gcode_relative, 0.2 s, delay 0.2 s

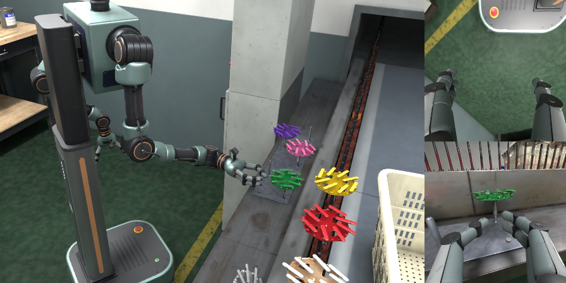R 424 -481 876, 37 -93 0, -93 -37 0, 22, tips 0 -20 146, 12 19 147, -12 19 147. L 99 302 619, 10 7 -99, -99 3 -10, 126, tips 0 75 146, 12 -74 147, -12 -74 147. Base. Camera -338 -1351 1714, 46 72 -52, 85 -52 3

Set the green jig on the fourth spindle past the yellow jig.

T1 G91 G1 X7.1 Y-17.9 Z-1.4 A0.0 B0.0 C0.0 S22.4
